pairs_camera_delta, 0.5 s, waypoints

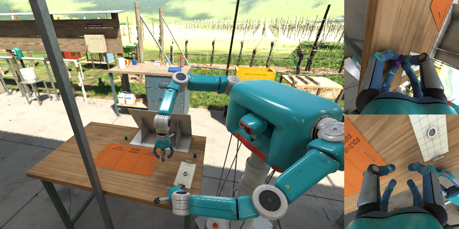R -46 226 923, 1 89 46, -1 46 -89, 40, tips 0 -27 123, 27 0 123, 0 27 123, -27 0 123. L 9 384 838, -12 26 96, -79 -61 6, 15, tips 0 11 119, 18 0 122, 0 -18 122, -8 0 118. Base. Camera 762, -1 -88 -48

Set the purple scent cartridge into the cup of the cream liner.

R: position x=+0 y=+0 z=+0 grip=+1 thumb thumb_x=+0 thumb_y=+0 thumb_z=+0 index index_x=+0 index_y=+0 index_z=+0 middle middle_x=+0 middle_y=+0 middle_z=+0 ring ring_x=+0 ring_y=+0 ring_z=+0 | L: position x=+0 y=-19 z=-11 grip=-15 thumb thumb_x=+0 thumb_y=-1 thumb_z=+0 index index_x=-11 index_y=+0 index_z=-5 middle middle_x=+0 middle_y=+11 middle_z=-5 ring ring_x=+1 ring_y=+0 ring_z=+0 | base forward=+0 left=+0 turn_left=+0.0
